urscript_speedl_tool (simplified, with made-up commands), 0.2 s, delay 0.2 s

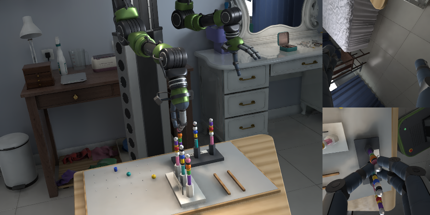R 21 499 1085, -6 98 21, -25 -22 94, 3, tips 0 -11 145, 12 10 146, -12 8 147. L 358 424 1516, 38 76 -53, -40 65 64, 126, tips 0 75 145, 12 -74 147, -12 -74 147. Base. Camera 670, -3 37 93, 100 9 0

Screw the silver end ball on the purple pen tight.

right: speedl(in_tool([0.006, 0.005, 0.001, 0.00, -0.35, 1.54]), a=5)
right: rq_move(255)
right: set_thumb([0.000, 0.000, 0.000])
right: set_index([0.000, 0.000, 0.000])
right: set_middle([0.000, -0.006, 0.002])
left: speedl(in_tool([0.000, 0.000, 0.000, 0.00, 0.00, 0.00]), a=5)
left: rq_move(0)
left: set_thumb([0.000, 0.000, 0.000])
left: set_index([0.000, 0.000, 0.000])
left: set_middle([0.000, 0.000, 0.000])
set_base([0.000, 0.000, 0.00])
